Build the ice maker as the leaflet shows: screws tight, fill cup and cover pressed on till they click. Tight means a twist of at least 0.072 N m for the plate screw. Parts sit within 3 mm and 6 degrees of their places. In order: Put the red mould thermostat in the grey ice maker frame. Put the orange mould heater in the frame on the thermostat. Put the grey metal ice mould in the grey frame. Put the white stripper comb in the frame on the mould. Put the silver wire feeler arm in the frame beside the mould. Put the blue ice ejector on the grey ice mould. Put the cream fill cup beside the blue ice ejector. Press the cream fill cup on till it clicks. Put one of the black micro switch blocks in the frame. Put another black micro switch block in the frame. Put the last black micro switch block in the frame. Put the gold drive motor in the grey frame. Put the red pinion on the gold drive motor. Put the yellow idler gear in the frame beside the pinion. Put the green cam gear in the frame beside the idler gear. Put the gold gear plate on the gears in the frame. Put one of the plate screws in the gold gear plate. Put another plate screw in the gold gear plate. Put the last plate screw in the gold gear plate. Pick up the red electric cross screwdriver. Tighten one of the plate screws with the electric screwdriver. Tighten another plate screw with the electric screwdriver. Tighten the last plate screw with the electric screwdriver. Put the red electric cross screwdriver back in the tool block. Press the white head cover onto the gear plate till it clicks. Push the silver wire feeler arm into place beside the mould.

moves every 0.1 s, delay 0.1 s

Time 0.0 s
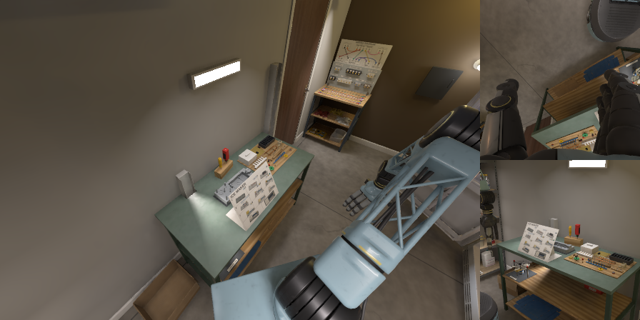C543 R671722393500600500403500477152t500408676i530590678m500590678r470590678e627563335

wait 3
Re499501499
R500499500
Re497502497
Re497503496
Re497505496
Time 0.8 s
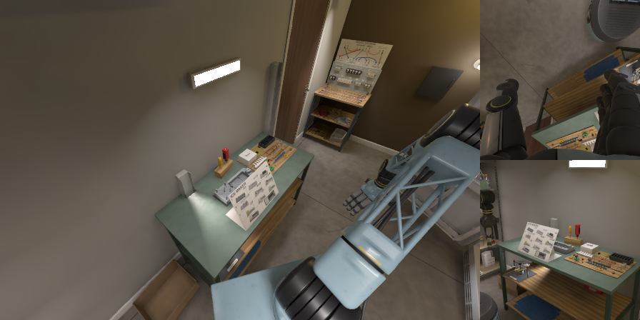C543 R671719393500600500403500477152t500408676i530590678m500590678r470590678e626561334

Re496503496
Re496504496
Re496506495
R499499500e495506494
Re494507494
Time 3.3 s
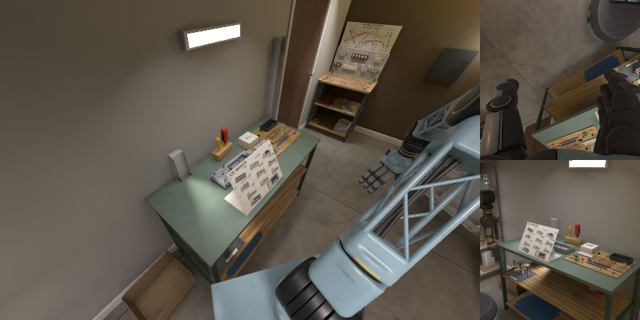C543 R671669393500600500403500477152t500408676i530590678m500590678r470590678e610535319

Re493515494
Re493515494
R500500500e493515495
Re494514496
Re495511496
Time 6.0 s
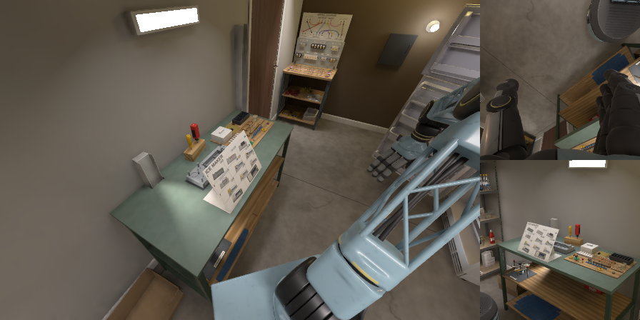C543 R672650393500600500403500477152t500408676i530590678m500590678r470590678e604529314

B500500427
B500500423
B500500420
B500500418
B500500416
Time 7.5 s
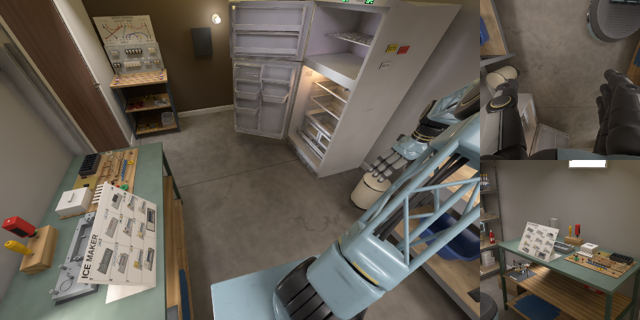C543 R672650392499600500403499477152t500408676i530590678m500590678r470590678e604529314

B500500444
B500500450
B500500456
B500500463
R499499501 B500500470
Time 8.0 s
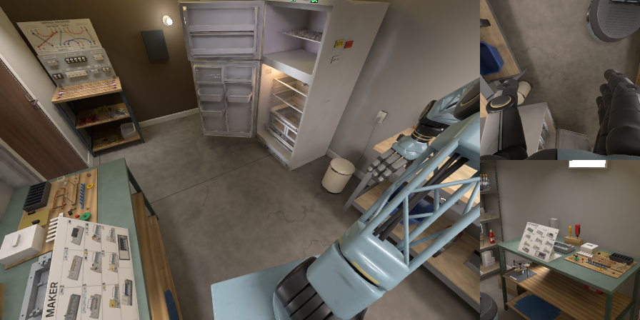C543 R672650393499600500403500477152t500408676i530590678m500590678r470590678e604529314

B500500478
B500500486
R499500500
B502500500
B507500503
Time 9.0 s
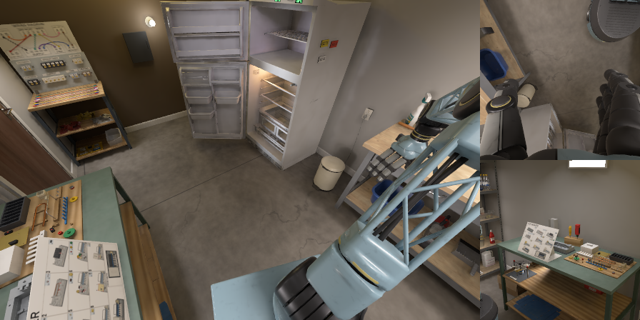C543 R671650393500600500403500477152t500408676i530590678m500590678r470590678e603529316

B540501520
B544501522
B549501523
B553501526
R499500501 B557501528
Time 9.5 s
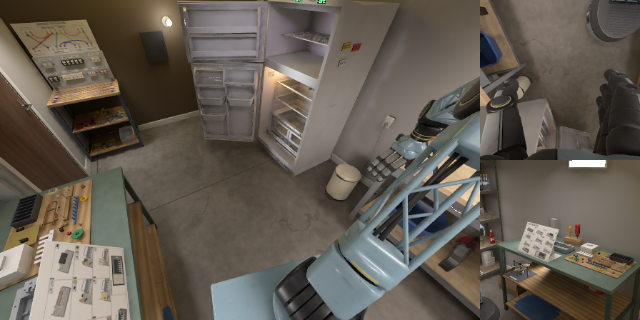C543 R671650393500600500403500477152t500408676i530590678m500590678r470590678e604529314

B561502530
B565502533
B568502533
B570502534
B573503536
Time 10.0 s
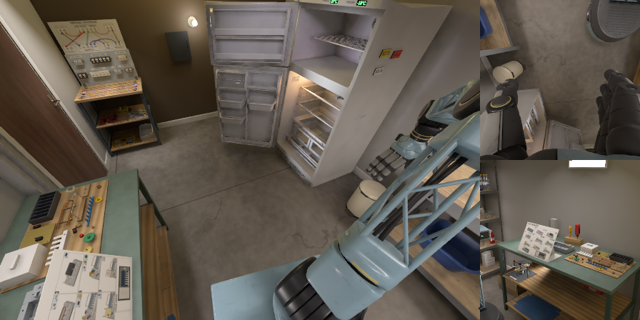C543 R671650393500600500403500477152t500408676i530590678m500590678r470590678e602529318

B575503537
B577503537
B579503537
B580503539
B580503539
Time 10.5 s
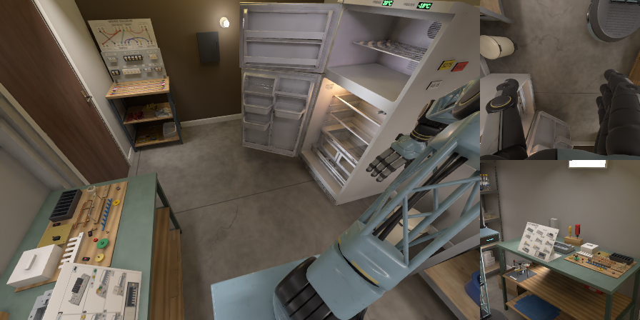C543 R671650393500600500403500477152t500408676i530590678m500590678r470590678e604529314

B580503539
B580503539
B580503539
B579503538
B577503537
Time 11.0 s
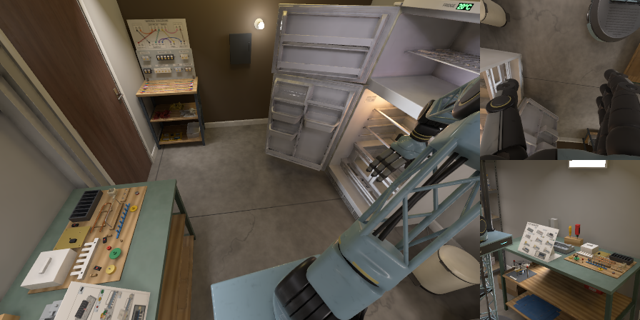C543 R671650393500600500403500477152t500408676i530590678m500590678r470590678e604529314

B575503536
B573503536
B571503534
B568502533
B565502530
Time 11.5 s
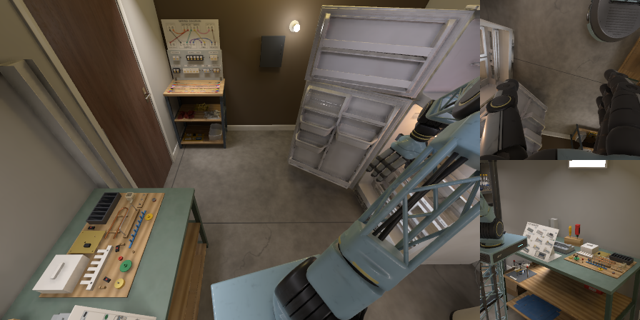C543 R671650393500600500403500477152t500408676i530590678m500590678r470590678e603529318

B561502529
B557502529
B553502526
B549501523
B545501520
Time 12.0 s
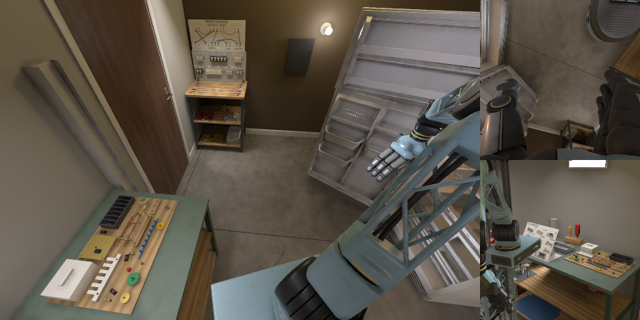C543 R671650393500600500403500477152t500408676i530590678m500590678r470590678e603529317

B540501519
B534501517
R500499499 B529501513
B524501510
B519501508
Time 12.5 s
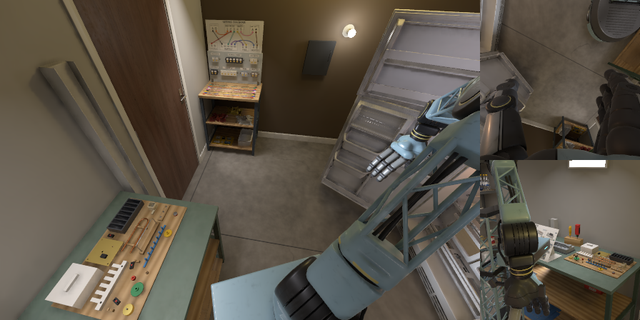C544 R671650393500600500403500477152t500408676i530590678m500590678r470590678e604529314

R500500499 B513501505
B507500504
B502500504
B500500511
B500500521
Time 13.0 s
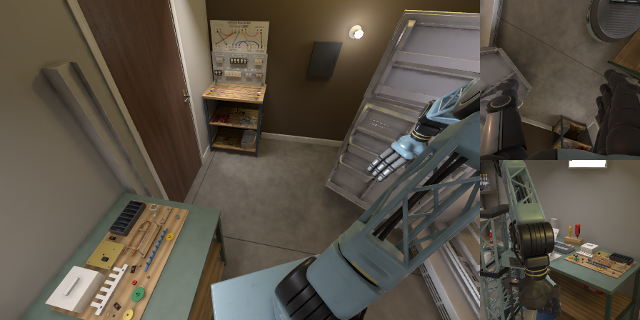C543 R671650393500600500403500477152t500408676i530590678m500590678r470590678e604529314

R498500502 B500500533
B500500542
B499500551
R499499500 B499501559
B500501566
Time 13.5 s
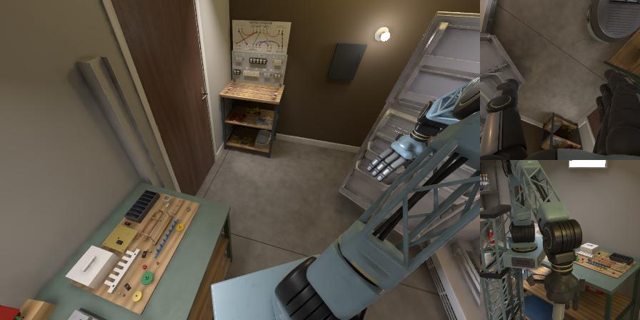C543 R671650393500600500403500477152t500408676i530590678m500590678r470590678e604529314

R498500501 B500501572
B500501576
B499501579
B500501581
B500501580
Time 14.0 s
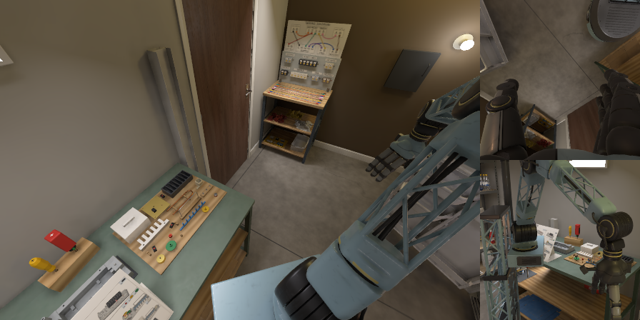C543 R670650393500600500403500477152t500408676i530590678m500590678r470590678e604529314

B500501579
B499501575
B499501571
B499501564
B499501557
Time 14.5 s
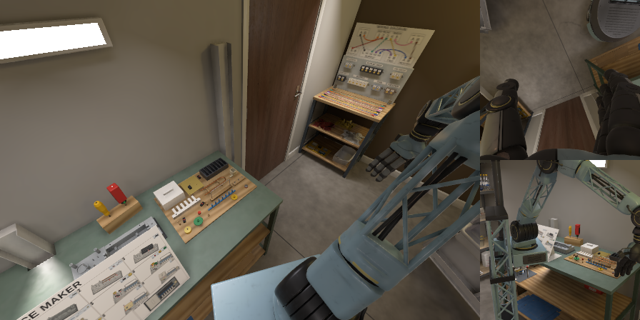C543 R671650393500600500403500477152t500408676i530590678m500590678r470590678e604529314

B499501548
R501499499 B499501539
B500501528
R501500499 B500501517
R502500498
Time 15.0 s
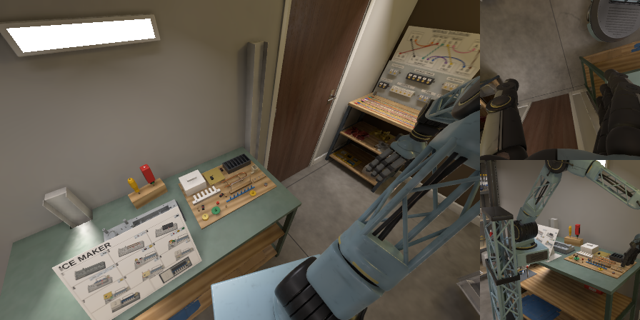C543 R671650393500600500403500477152t500408676i530590678m500590678r470590678e604529314

R502500498
hold
hold
R493500502 B500500500
R485500504500499500500
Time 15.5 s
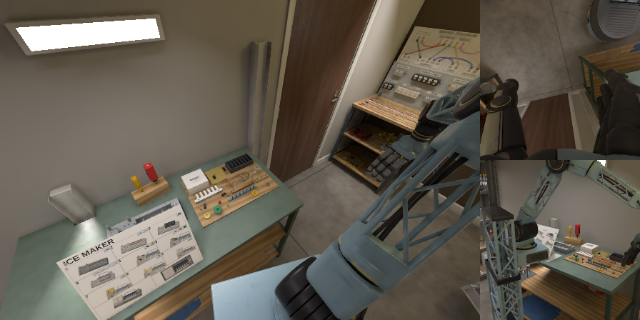C543 R671650393500600500403500477152t500408676i530590678m500590678r470590678e604529314

R472499508
R461499511499498500500
R448500514499497500500
R440500517499496499500
R435500518498495499500
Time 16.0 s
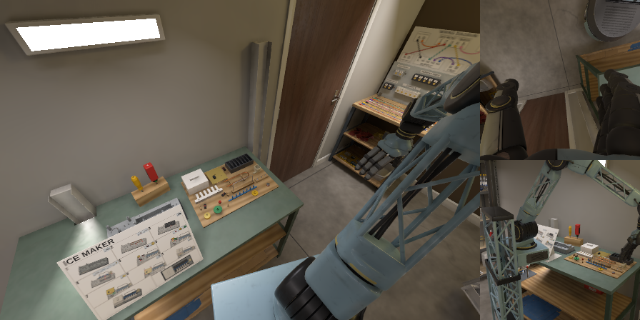C543 R656650397500600499403500474152t500408676i530590678m500590678r470590678e597526315

R434499518498495500500
R434500518498495500500
R435500518498495500500
R434500518498494500500
R434500519498494500500
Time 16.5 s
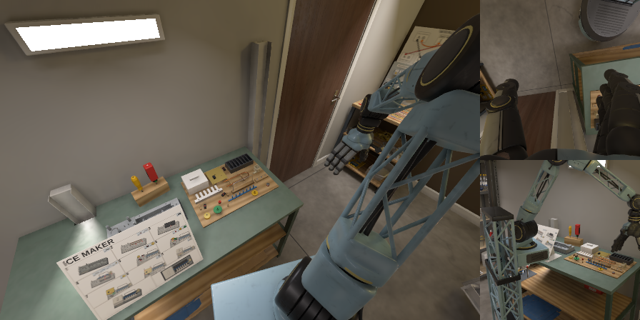C543 R620650407502600496406500465152t500408676i530590678m500590678r470590678e581520319

R435500519499494500500
R434500518498494500500
R434500518498494500500
R434500518498494500500
R434500519499494500500
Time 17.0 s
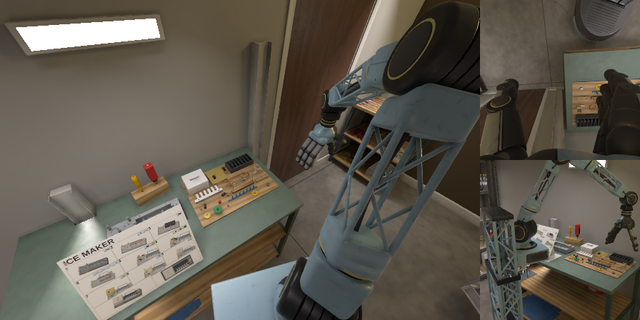C543 R587650416504600493411500455152t500408676i530590678m500590678r470590678e570519325

R435500519499494499500
R435500518498494499500
R434500518498493499500
R434500518498493500500
R434501518499494500500
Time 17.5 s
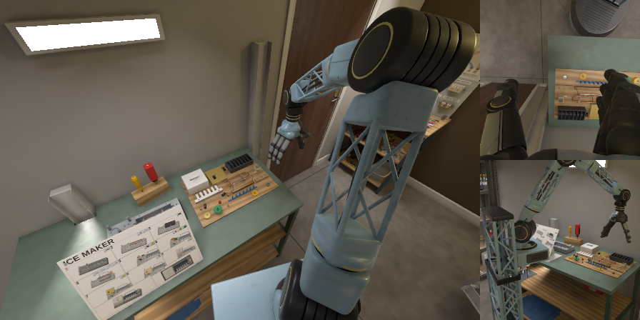C543 R557650425506599491415500447152t500408676i530590678m500590678r470590678e562522332

R435500519499495499500
R434500518499494499500
R434500518499494499500
R435501518499495500500
R435500518499495500500
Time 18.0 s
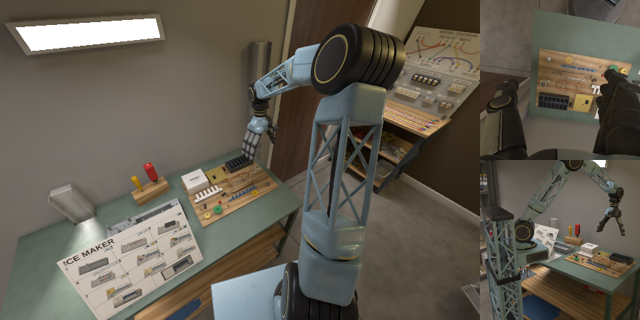C543 R523650434509599489421500438152t500408676i530590678m500590678r470590678e551528345

R434501518499495499500
R436502517499495499500
R439505516499496499500
R448508514500497500500
R456512512500497500500
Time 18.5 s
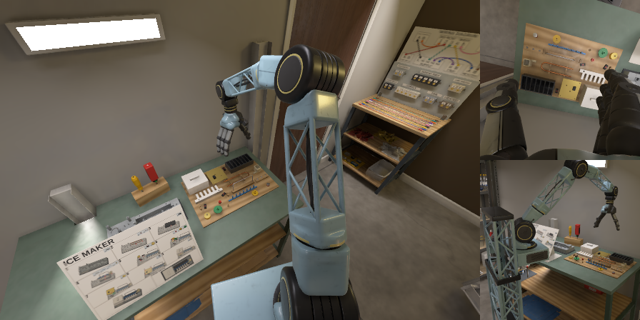C543 R491651443512598487427500432152t500408676i530590678m500590678r470590678e536539358

R467514509
R476516507
R486515504
R493513502501499500500
R497509501
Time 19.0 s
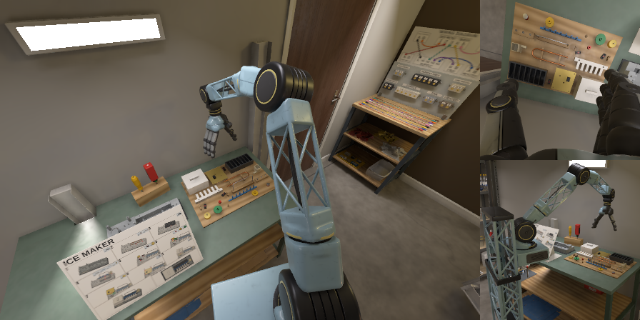C543 R475659447513598487428500430152t500408676i530590678m500590678r470590678e526549366

R499506500
hold
hold
R501500500
hold
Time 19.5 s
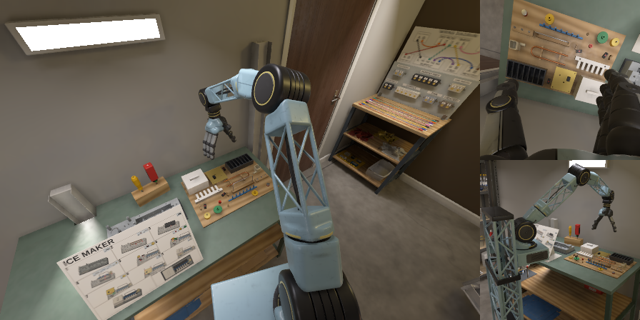C543 R474661448513598488429501430152t500408676i530590678m500590678r470590678e525550367

hold
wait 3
Rt500495496i500516492m500498499r500516492
Rt500508503i500520490m500482506r500520490
Rt500533510i500520489m500479506r500520489
Ri500519487m500479505r500519487
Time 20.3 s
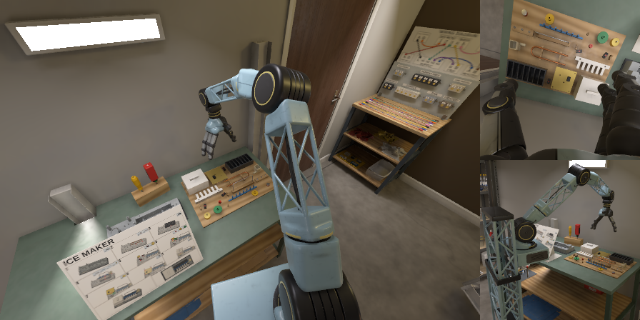C543 R474661448513598488429501430149t500409676i530605671m500582681r470605671e525550367

Rt500533508i500517487m500478504r500517487
Rt500528504m500478503
Rt500521502i500507494m500478501r500507494
Rt500516500m500478500
Rt500512499m500478499
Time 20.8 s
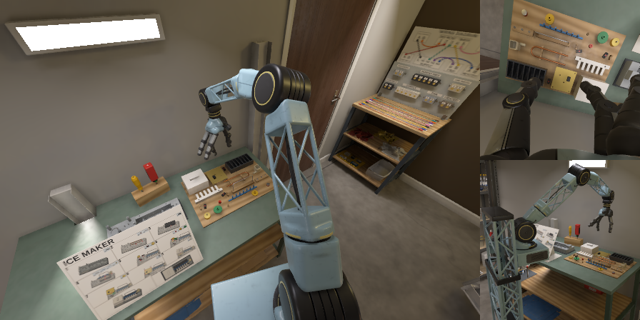C543 R474661448513598488429501430073t500452687i530624657m500548686r470624657e525550367

Rt500512498m500479498
Rt500513497m500482497
Rt500513496m500488497
Rt500512495m500491496
R501496500t500512494m500494496
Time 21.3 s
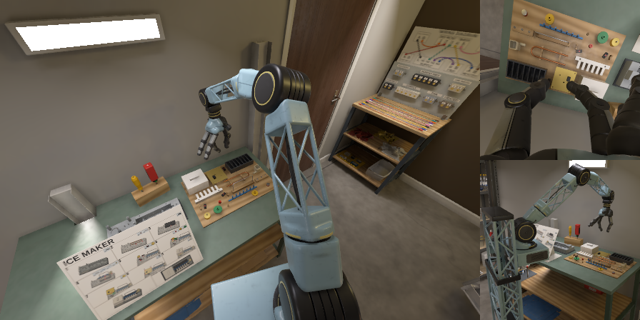C543 R474661448513598488429501430029t500469683i530625656m500522683r470625656e525550367

R502490499t500512493m500494496
R511484497500500501500
R525481495501499501500
R542483492501498502500
R555488489502498503500e539474478
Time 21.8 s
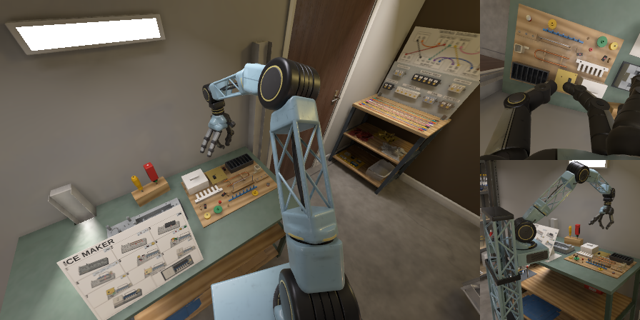C543 R481655446512599489430501429009t500483676i530625656m500515678r470625656e529545364

R563494488503497504500
R567497488503496504500
R567501487503496504500
R566506487503496504500
R563516487503497504500
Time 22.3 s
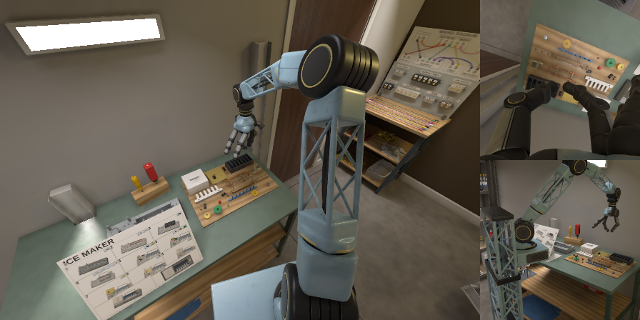C543 R513653440506600495434500425009t500483676i530625656m500515678r470625656e549532351

R557529489502497503500
R547543491502498503500
R537554493501498502500
R529560494501499501500
R521563496501499500500
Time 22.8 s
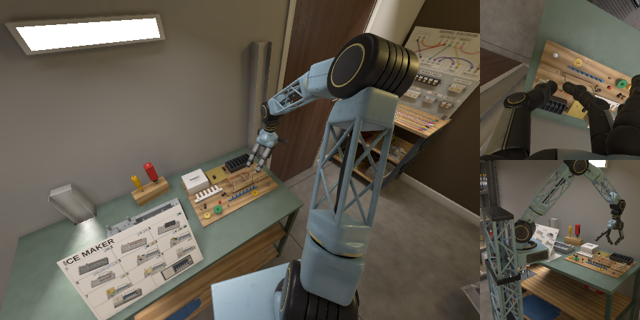C543 R538676435500600499438499422009t500483676i530625656m500515678r470625656e565534350

R514564497
R510563498
R506558498
R503551499501500500500
R502542499
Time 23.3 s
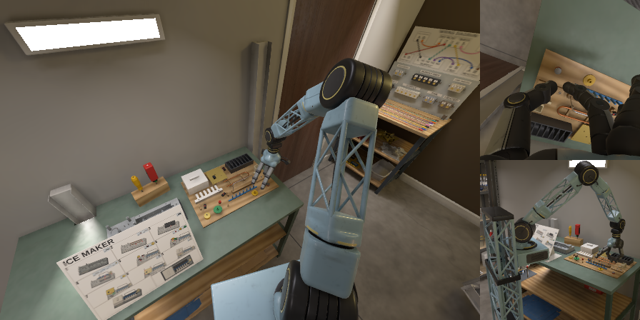C543 R543704434500600499438499421009t500483676i530625656m500515678r470625656e568546361

R501533499
R501525500
R500519500
R499513500
R500508500
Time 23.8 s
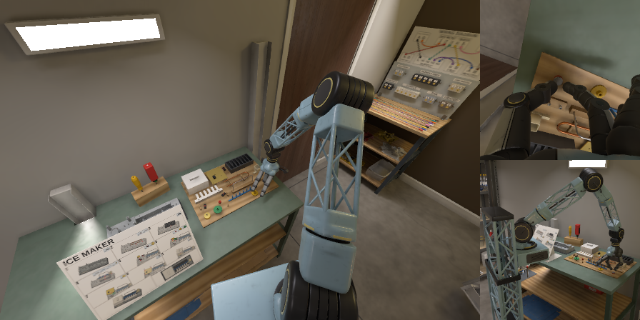C543 R544718434500600500438500422009t500483676i530625656m500515678r470625656e567555369

R500504500
hold
hold
hold
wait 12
R500503501500500501500
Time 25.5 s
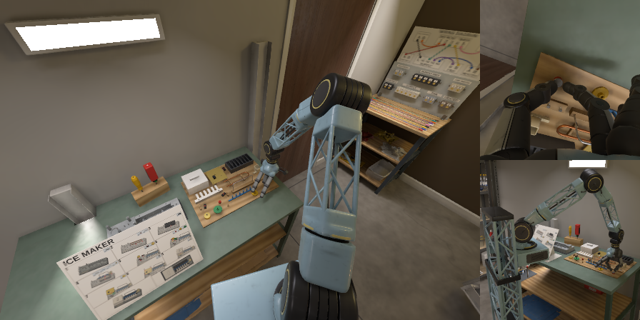C543 R544720434500600500438500422009t500483676i530625656m500515678r470625656e567557370

R499506501
R500506501
R499504501
hold
hold
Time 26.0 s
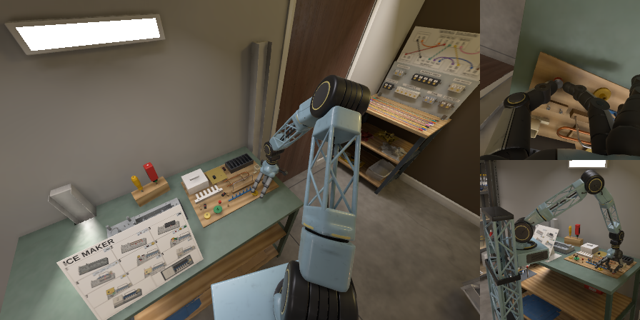C543 R543722434499600500438499422009t500483676i530625656m500515678r470625656e567558372

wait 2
Rt500508498m500494499
hold
Rm500494498
Rt500504499m500497499
Rt500506499m500494498
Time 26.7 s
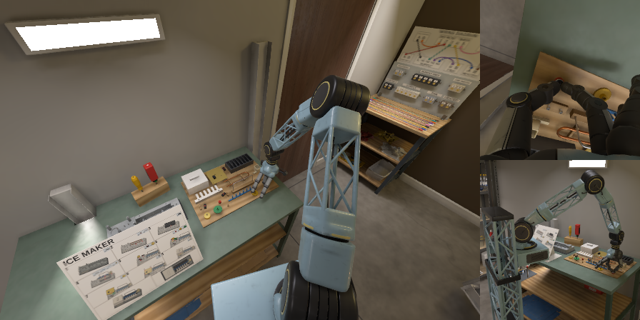C543 R543722434499600500438499422000t500488675i530625656m500512678r470625656e567558372

Rt500508498m500493497
Rt500510497m500492497
Rt500510497
Rt500510496m500492497
Rt500510495
hold
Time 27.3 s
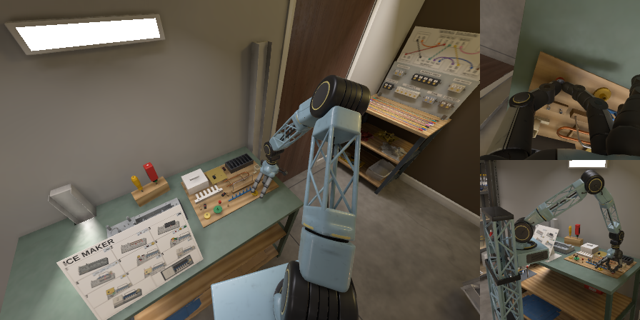C543 R543722434499600500438499422000t500491675i530625656m500513679r470625656e567558372

hold
R500493500
R498485499
R490474496500499500500
R479467491500498500500
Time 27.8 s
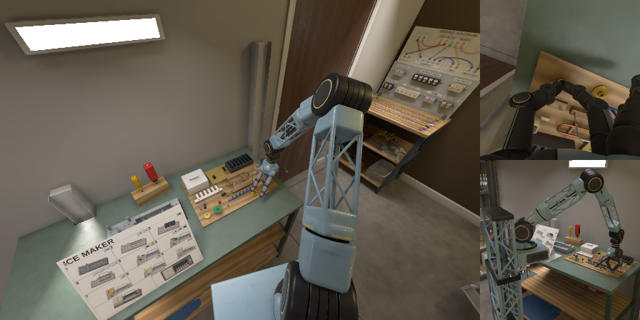C543 R543718434499600500438499422000t500493674i530625656m500515679r470625656e567557370

R463466485500497500500
R450470481500496500500
R441478477500496500500
R437483476500495500500
R436489475500494500500
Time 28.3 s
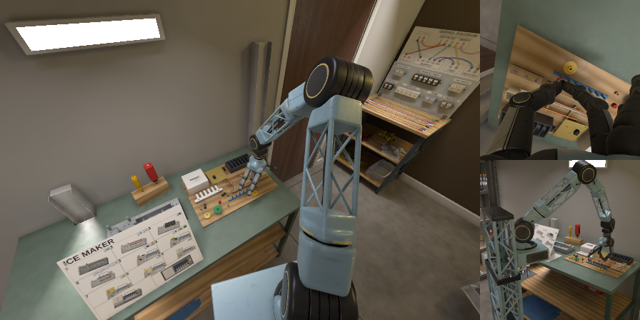C543 R521704425499600501443500418000t500493674i530625656m500515679r470625656e557545362

R436492475499494500500
R436496475499494500500
R436497474499493500500
R435499474500493501500
R435499475500493501500
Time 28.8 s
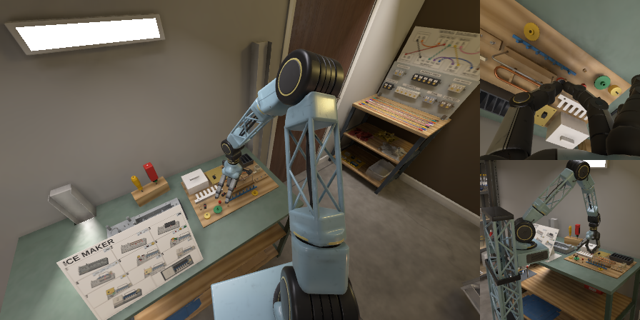C543 R488701412500600500453500412000t500493674i530625656m500515679r470625656e539541360

R436500475500493501500
R436500475500492500500
R436499474500492500500
R436499474500493500500
R435499475500493501500
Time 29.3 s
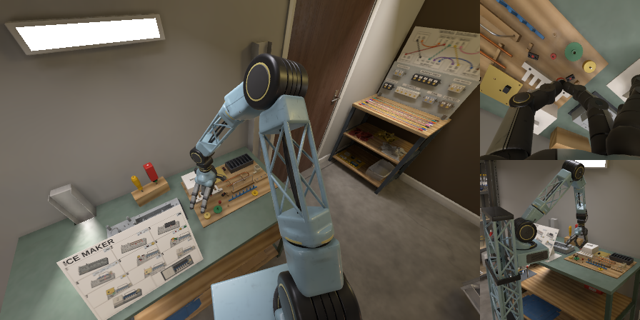C543 R456700400500600500464500407000t500493674i530625656m500515679r470625656e520542359

R436500475500493501500
R436500475500493501500
R436500474500493500500
R436500474500493500500
R436501475500494501500e458515492
